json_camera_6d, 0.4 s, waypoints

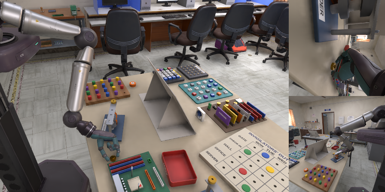R -140 264 892, 33 94 -10, 87 -26 42, 18, tips 15 24 125, 15 70 125, 6 43 74, -10 40 66, -22 39 60. Camera 749, 4 -82 -57
{"arm": {"position": [-0.140, 0.264, 0.892], "rotation": [-0.369, 0.219, 0.903, 0.871, -0.259, 0.418], "gripper": 0.018, "thumb": [0.015, 0.024, 0.125], "index": [0.015, 0.070, 0.125], "middle": [0.006, 0.043, 0.074], "ring": [-0.010, 0.040, 0.066], "little": [-0.022, 0.039, 0.060]}}

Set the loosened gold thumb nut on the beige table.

{"arm": {"position": [-0.140, 0.266, 0.894], "rotation": [-0.369, 0.219, 0.903, 0.871, -0.259, 0.418], "gripper": 0.007, "thumb": [0.015, 0.032, 0.125], "index": [0.015, 0.064, 0.125], "middle": [0.006, 0.043, 0.075], "ring": [-0.010, 0.041, 0.066], "little": [-0.021, 0.039, 0.059]}}
